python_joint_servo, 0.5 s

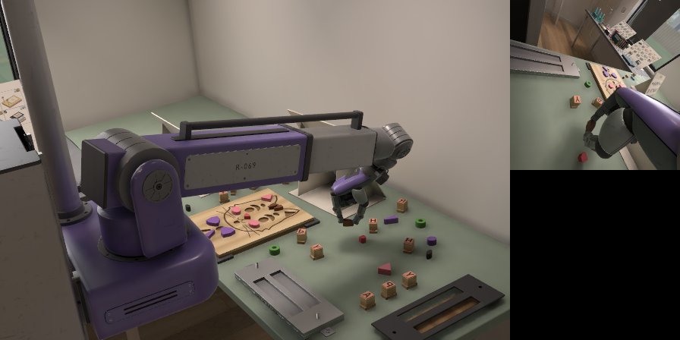R joints -10 76 173 30 -99 -127, 587 175 87, 0 -1 -100, -71 71 0, 4, tips 15 28 121, 16 64 122, 7 32 71, -8 28 65, -17 31 57. Torso joints 702. Base. Camera -182 -1002 883, 38 83 -42, 89 -45 -9
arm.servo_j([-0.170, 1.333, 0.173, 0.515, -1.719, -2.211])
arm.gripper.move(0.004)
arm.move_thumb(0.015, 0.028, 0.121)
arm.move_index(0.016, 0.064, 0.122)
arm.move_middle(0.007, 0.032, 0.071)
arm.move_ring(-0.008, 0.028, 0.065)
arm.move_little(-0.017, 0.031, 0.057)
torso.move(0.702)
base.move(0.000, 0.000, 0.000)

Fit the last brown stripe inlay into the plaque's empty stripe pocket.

arm.servo_j([-0.320, 1.296, 0.090, 0.679, -1.121, -1.462])
arm.gripper.move(0.000)
arm.move_thumb(0.016, 0.039, 0.118)
arm.move_index(0.017, 0.053, 0.120)
arm.move_middle(0.007, 0.032, 0.070)
arm.move_ring(-0.008, 0.029, 0.063)
arm.move_little(-0.016, 0.030, 0.058)
